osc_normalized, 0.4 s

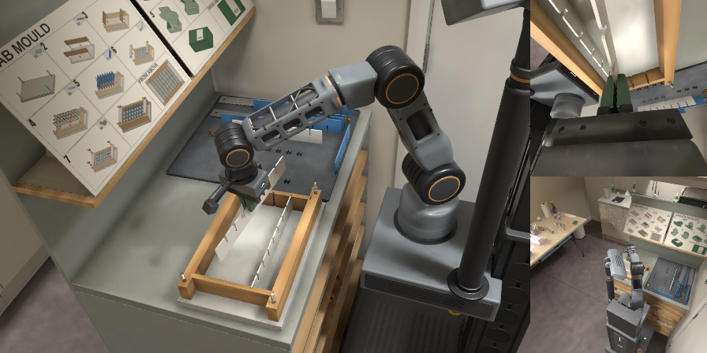R 428 228 168, -1 -15 -99, 98 -18 2, 2. Base. Camera 18 934 968, 34 -66 -67, -92 -37 -10

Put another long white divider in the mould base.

[-0.004, 0.093, -0.246, 0.213, 0.035, 0.314, 1.00, 0.000, 0.000, 0.000]
